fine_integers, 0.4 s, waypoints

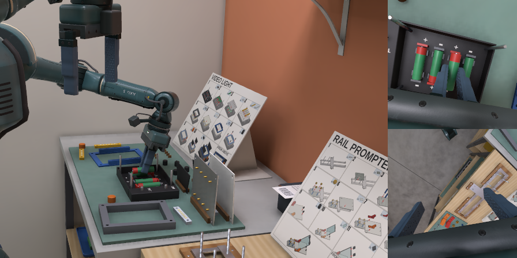R 333 -270 444, 0 0 -100, 43 90 0, 110. L 410 387 54, -29 -8 -95, -26 97 0, 17. Base. Camera 431 -1147 620, 8 96 -28, 100 -7 4
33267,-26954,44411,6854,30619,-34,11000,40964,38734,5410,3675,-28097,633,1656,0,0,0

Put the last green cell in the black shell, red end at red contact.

33266,-26957,44414,6853,30619,-34,11000,41119,38699,3644,3574,-28069,449,0,-2,-10,0
